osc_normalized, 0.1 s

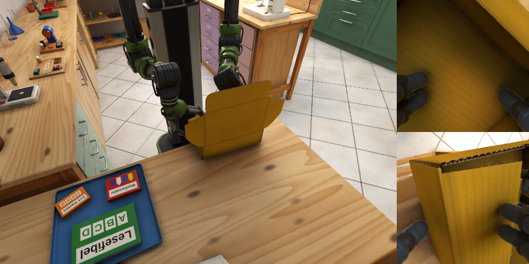R 439 -124 858, 20 57 -80, 6 81 59, 70, tips 0 -44 145, 12 45 147, -12 43 146. L 490 42 799, -1 -1 -100, 86 51 -2, 70, tips 0 44 145, 12 -43 147, -12 -43 146. Base. Camera 1006 -332 1407, -68 26 -69, 40 92 -5

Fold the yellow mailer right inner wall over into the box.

[0.000, 0.000, 0.000, 0.000, 0.000, 0.000, -0.10, 0.000, 0.000, 0.000, 0.000, 0.000, 0.000, 0.000, 0.000, 0.000, 0.000, 0.000, 0.000, 0.000, 0.000, 0.000, -0.19, 0.000, 0.000, 0.000, 0.000, 0.000, 0.000, 0.000, 0.000, 0.000, 0.000, 0.000, 0.000]
